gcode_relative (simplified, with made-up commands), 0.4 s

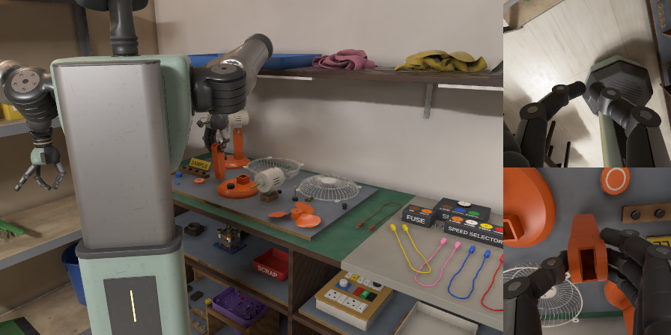R 624 -201 942, 0 0 -100, 71 70 0, 27, tips 0 -22 144, 23 22 146, 0 22 146, -23 22 146. L 410 396 889, -1 0 -100, 25 -97 -1, 3, tips 0 11 145, 23 -103 129, 0 -9 146, -23 -103 129. Base. Camera -942 -222 1369, 95 -7 -31, -8 -100 -2

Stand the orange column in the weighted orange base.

T1 G91 G1 X-42.8 Y-42.1 Z38.8 A1.0 B-0.5 C-0.5 S12.3
T2 G91 G1 X-0.1 Y0.3 Z-0.2 A0.0 B0.0 C0.0 S2.6
